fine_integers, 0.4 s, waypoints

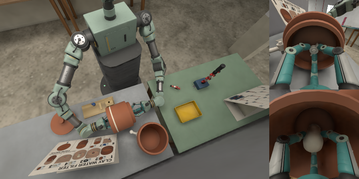R 492 -227 99, 11 99 -1, 61 -7 -79, 46, tips 0 -33 146, 28 13 146, -25 14 145. L 503 -122 97, -11 -99 0, -80 9 60, 24, tips 0 19 147, 17 -10 146, -19 -10 147. Base. Camera 680 -217 1008, -33 21 -92, 48 88 3
49238,-22677,9878,-15481,-4360,-5934,4562,0,-3334,14625,2798,1257,14579,-2488,1371,14536,50321,-12206,9662,13980,-7966,6393,2404,0,1871,14666,1740,-1028,14633,-1886,-955,14697,0,0,0

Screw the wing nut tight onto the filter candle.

49219,-22673,10016,-15420,-4328,-5942,3165,-100,-1122,13825,1589,185,14055,-750,-510,13555,50350,-12261,9717,13983,-7908,6408,3790,0,2772,14666,2340,-1428,14633,-2307,-1318,14705,1,4,1
